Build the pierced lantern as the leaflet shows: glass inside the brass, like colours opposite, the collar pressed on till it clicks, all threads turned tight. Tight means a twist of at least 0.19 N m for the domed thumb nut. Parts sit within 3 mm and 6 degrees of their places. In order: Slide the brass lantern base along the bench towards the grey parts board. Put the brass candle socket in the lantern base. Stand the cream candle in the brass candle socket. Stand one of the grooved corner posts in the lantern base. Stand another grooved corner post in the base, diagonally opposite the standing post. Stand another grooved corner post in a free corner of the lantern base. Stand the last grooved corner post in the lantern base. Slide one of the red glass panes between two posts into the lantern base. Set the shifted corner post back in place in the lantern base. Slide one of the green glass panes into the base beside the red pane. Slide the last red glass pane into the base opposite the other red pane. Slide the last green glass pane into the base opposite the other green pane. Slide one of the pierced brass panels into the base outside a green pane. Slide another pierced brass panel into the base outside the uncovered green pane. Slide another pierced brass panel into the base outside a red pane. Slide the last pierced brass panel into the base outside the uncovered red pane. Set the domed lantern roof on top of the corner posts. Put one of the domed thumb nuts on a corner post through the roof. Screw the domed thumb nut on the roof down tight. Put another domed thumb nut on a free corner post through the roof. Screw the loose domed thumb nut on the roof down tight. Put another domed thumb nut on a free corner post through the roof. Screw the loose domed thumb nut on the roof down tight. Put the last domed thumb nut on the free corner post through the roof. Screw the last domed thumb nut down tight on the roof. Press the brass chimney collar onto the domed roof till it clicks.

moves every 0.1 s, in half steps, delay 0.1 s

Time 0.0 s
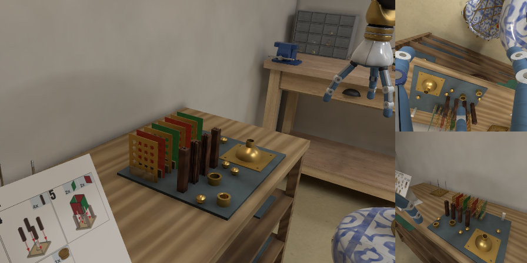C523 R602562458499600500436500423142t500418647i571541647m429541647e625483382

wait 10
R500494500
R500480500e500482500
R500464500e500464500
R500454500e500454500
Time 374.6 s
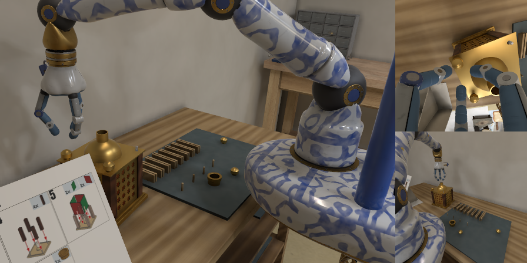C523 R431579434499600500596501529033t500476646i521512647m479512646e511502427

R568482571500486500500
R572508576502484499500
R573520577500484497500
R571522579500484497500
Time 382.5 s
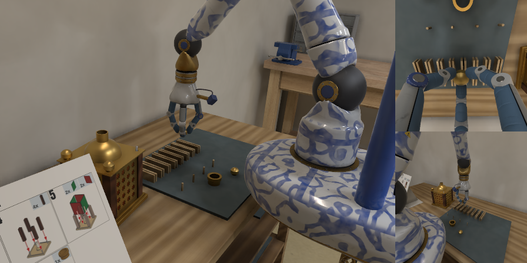C523 R491601484500600501417500444019t500483646i515508646m485509646e546479469

R466476448499430498500
R466478448500428500500
R466478448498428501500m516492492
R464476446498428501500
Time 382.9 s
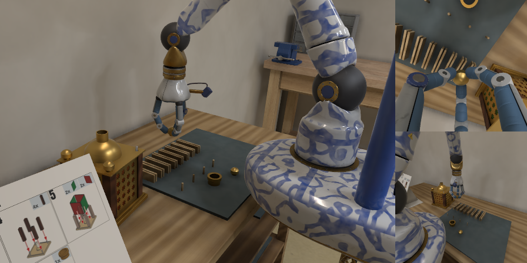C523 R484596474500600501451501413019t500483646i515508646m485509646e545479468

R466476448500430500500
R464476449500430500500
R464476449499430498500
R466476448500428500500
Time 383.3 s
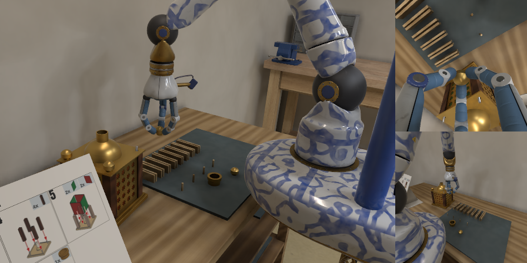C523 R476591462500600500509500400019t500483646i515508646m484509646e542481468

R464476446500428500500
R466478448500430500500
R468482454500436500500
R473488460500446500500t500512494i484493492
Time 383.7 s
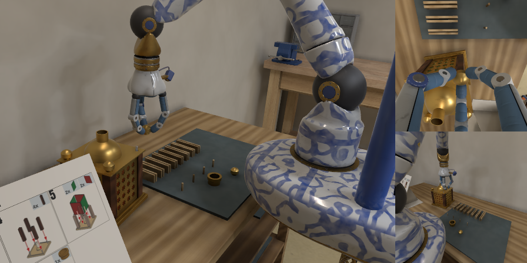C523 R469586450500600501557501418019t500483646i515508646m484509646e537484469

R484504474498466501500
R494522489498486501500e484516513
R499520498
hold
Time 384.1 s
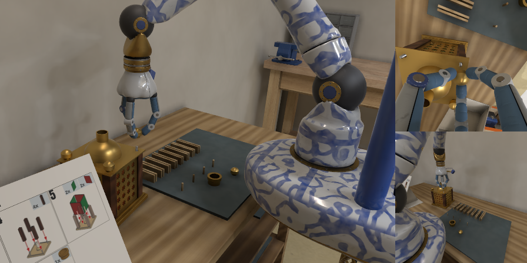C523 R466588446500600500574500432019t500483646i515509647m484510646e533487470

hold
hold
hold
R501504502
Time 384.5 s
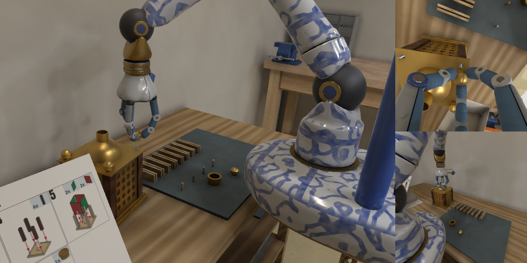C523 R466588446499600500573501432019t500483646i515509647m484510646e534487470

R501508502
R500508500
R500508500
R500510500
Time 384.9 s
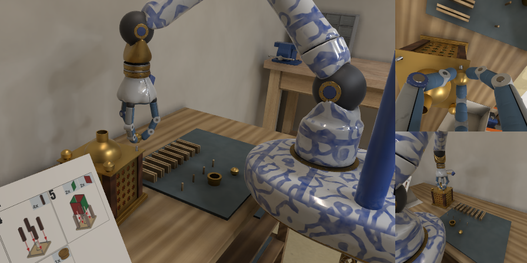C523 R466590446499600500573501432019t500483646i515509647m484510646e533487471

R500510500
R500510500
R500508500
R500508500
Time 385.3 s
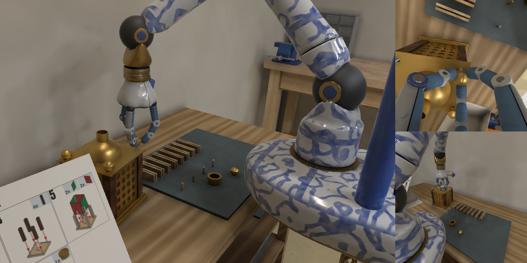C523 R466592446499600500573501432019t500483646i515509647m484510646e532488471

R501510502499500498500
R501510502
R500510500
R502510499
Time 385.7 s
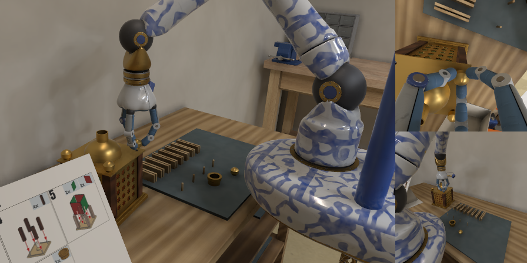C523 R466594446500600500573500432019t500483646i515509647m484510646e531489471

R502510499
R500498500
R500498500
hold
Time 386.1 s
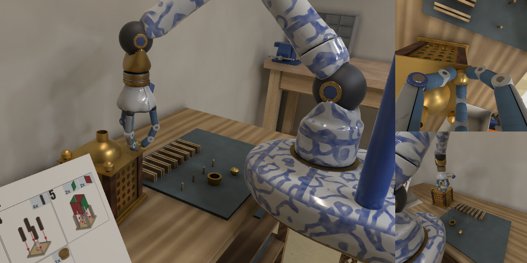C523 R465595446500600500573500432019t500483646i515508647m484509646e530489472

hold
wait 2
R502500499500506500500
R500500497500532500500
R500500497501564502500
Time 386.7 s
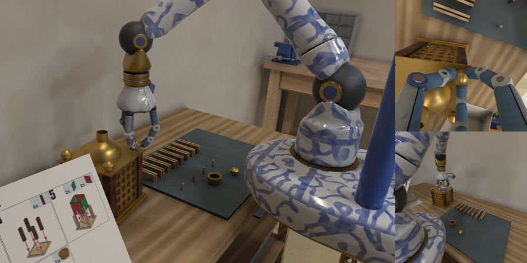C523 R465595446500600500566499425019t500483646i515508646m485510646e530489471

R502500496501594502500
R502500496500614500500
R500500497500622500500
R500500497500622500500
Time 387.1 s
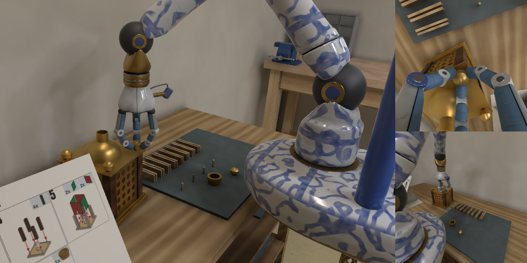C523 R466595446500600500495500400019t500483646i515508646m485509646e531486463

R500500497500622500500
R500500497500622500500
R500500497501622502500
R500500497501622502500
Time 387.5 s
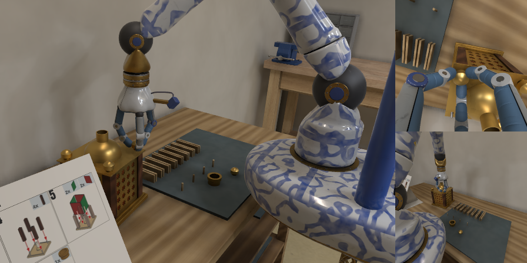C523 R466595446500600500419500441019t500483646i515508646m485510646e530484456

R499500498500622500500
R499500498500622500500
R499500498500622500500
R499500498501620502500
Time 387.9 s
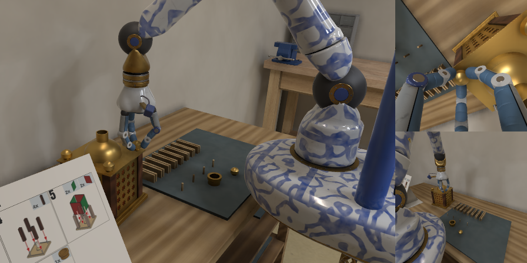C523 R465595446500600500404500527019t500483646i514508646m484510646e530483449

R499500498501620502500
R500500500500622500500
R500500500500622500500m515490491
R498500501501622502500
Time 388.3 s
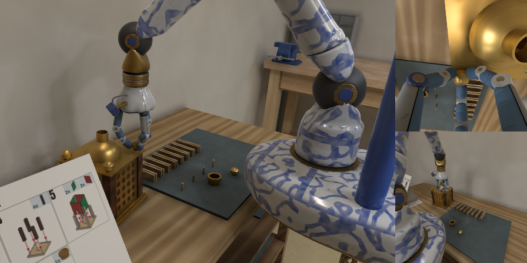C523 R465595446500600500451500587019t500483646i515508647m485510646e530483444

R500500500501622502500
R500500500500620500500
R501500502500620500500
R501498502501622502500
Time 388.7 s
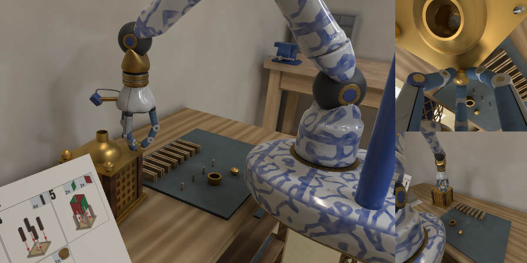C523 R465595446500600500547500588019t500483646i515508647m484509646e529483436

R503498500501622502500
R503500500500622500500
R503500500500622500500
R503498500500612500500
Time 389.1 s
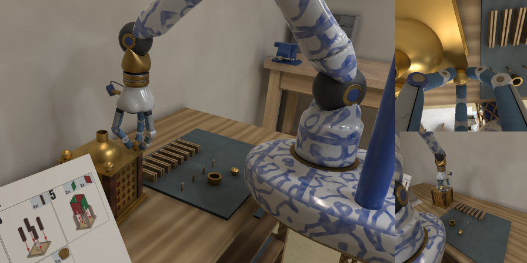C523 R465595446500600500598500518019t500483646i515508647m485509646e528484429

R502498499500572500500
hold
hold
hold
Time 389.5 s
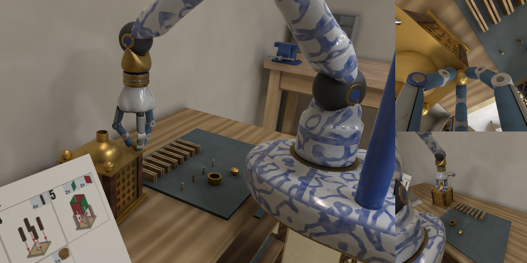C523 R465595446500600500599500486019t500483646i515508647m485509646e528485427

R502500499500486500500t500506497i491496496m508495496
R502500499500468500500t500501500i499500500m501500500
R502498499500432500500t500499500i501500500m499501500
R502500499500398500500t500499500i501501500m499501500
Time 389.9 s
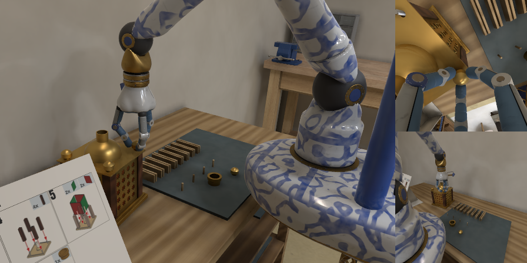C523 R465595446500600500599500512022t500481646i516509647m483509646e528484429

R502500499500380500500t500499499i501501499m498502499
R500500500499378498500t500499499i502500499m498502500
R500498500499380498500m499501500
R500498500500380500500t500499500
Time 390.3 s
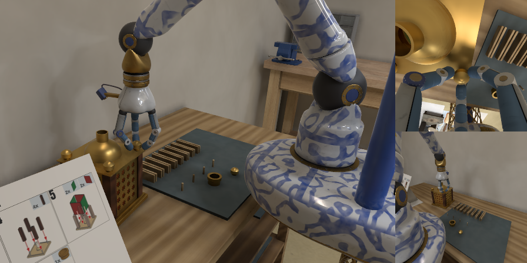C523 R465595446500600500554500584026t500479646i518510646m482511646e529483435

R500498500500378500500t500500501
R500500500499378498500i502501500
R500500500499380498500
R500500500499380498500t500499500i501501500m499500500
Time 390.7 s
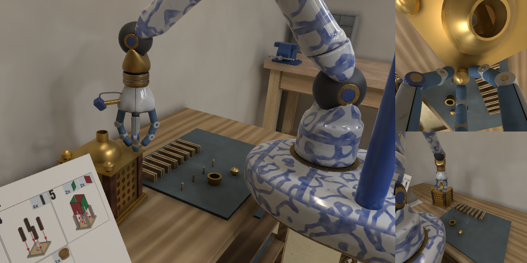C523 R465595446500600500468500595027t500479647i520511646m482511646e530482441

R500498500500378500500
R500500500500378500500m499500501
R500500500499378498500t500499500
R500500500499380498500
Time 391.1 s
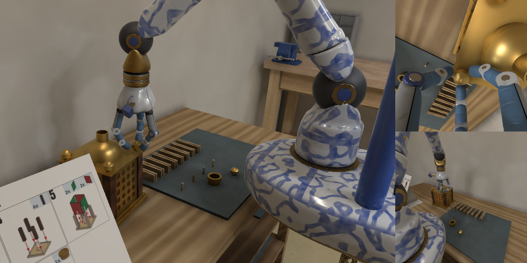C523 R465595446500600500406500533029t500478646i520511646m480511647e530483448

R500500500499380498500
R502498499499380498500
R500498500499378498500
R500500500500378500500
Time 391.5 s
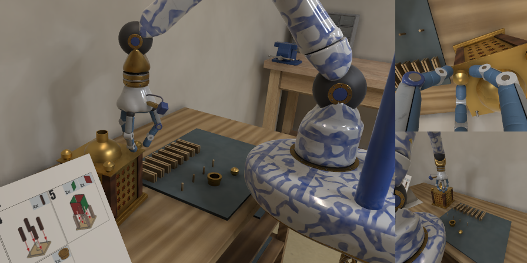C523 R466595446500600500415500448029t500477647i520511646m480511647e530483454

R500500500500378500500
R500500500499380498500
R500500500499380498500
R500500500500378500500
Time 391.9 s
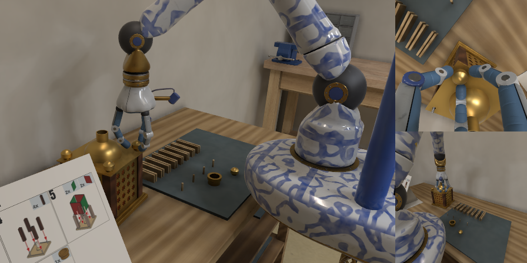C523 R465595446500600500477500403029t500477647i520511646m480511647e530485459

R500498500500378500500
R502498499500380500500
R500500500499380498500
R500500500499378498500
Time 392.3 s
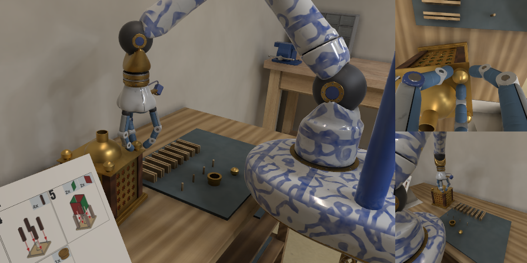C523 R466594446500600500570500428029t500477647i520511646m480511647e530488469

R500500500500378500500e500524544
R500500500500382500500
R500500500500398500500
R500500500500420500500
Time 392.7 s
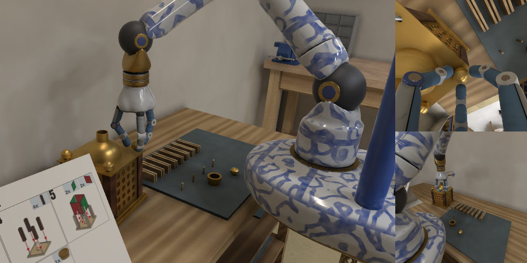C523 R465594446500600500600500505029t500477647i520511646m480511647e530493477

R502500499500454500500
hold
hold
hold
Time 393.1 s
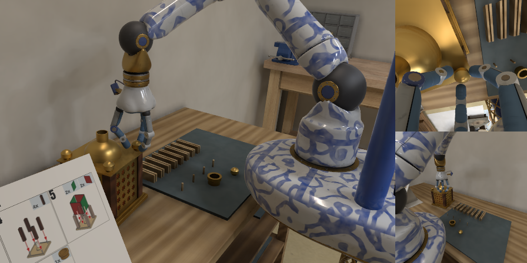C523 R466594445500600500597500525029t500477647i520511646m480511647e530494479

R500500500500514500500t500505500i496498500m505497500
R500500500500532500500
R500500500500568500500t500505500i496498500m505497500
R501500502500602500500t500499500i500501500m505497500
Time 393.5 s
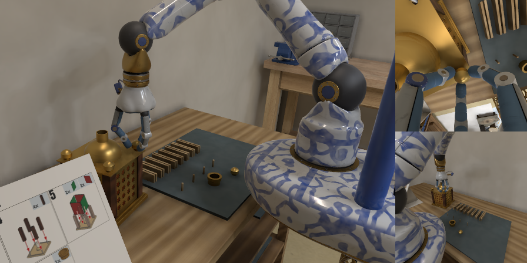C523 R466595446500600500600500499022t500481647i518510647m485509647e530493476

R500498500500618500500t500501499i498499499m502499499
R500498500500622500500t500507497i491496496m507496496
R500498500501622502500t500513494i486492493m512492492
R501498502501622502500t500516493i483491491m515490490
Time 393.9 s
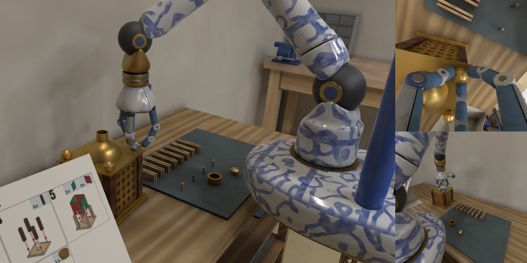C523 R465595445500600500563500422020t500481647i516509646m487508646e530488468

R503498500500622500500
R503498500500620500500i485491492m515491491
R503498500500620500500t500514494i486491492
R504496499500622500500
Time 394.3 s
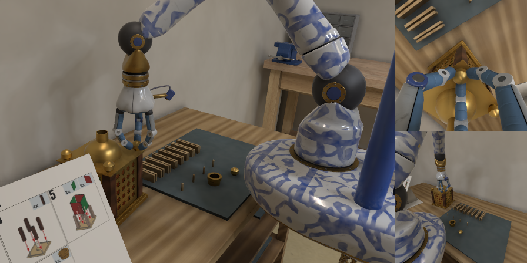C523 R465595446500600500478500402019t500482647i515509646m486508646e530485460

R504496499500622500500
R503498497500620500500
R503498497500620500500t500514493i487489492m515490490
R503496497500622500500
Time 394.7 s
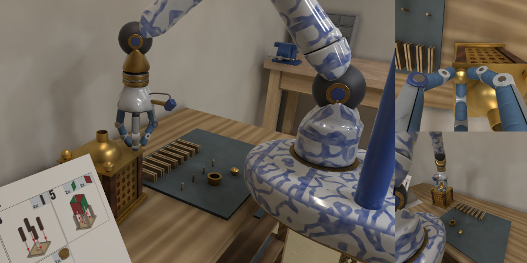C523 R465595446500600500416500446019t500482647i515510646m486508646e530484455

R503496497500622500500
R505496496500620500500
R502496496500620500500
R502496496500622500500
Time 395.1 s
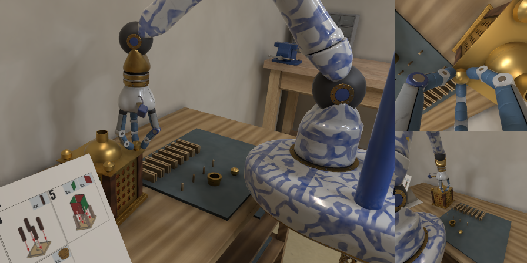C523 R465595446500600500409500542019t500482646i515509646m486508646e530483447

R502496496500622500500
R502496496500622500500m515489491
R499496496501620502500
R499496496501620502500
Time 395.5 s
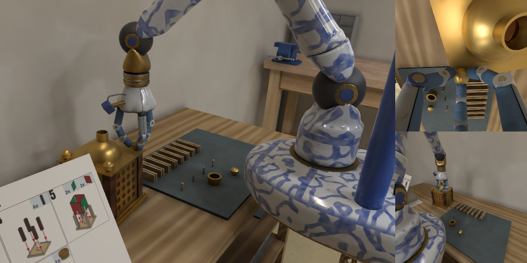C523 R466595446500600500477500597019t500482646i515510646m486508646e530482441

R500496497500622500500
R500496497500622500500
R499496498500620500500
R499496498501622502500
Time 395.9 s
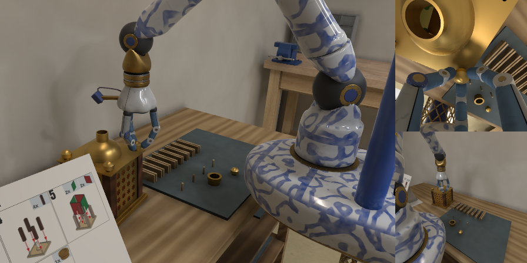C523 R466595446500600499561500579019t500482646i516509646m486508646e529483434

R499496498503622500500
R499496498502622499500i487488492m514488491
R500496500500620500500
R501496502501612502500e496514447
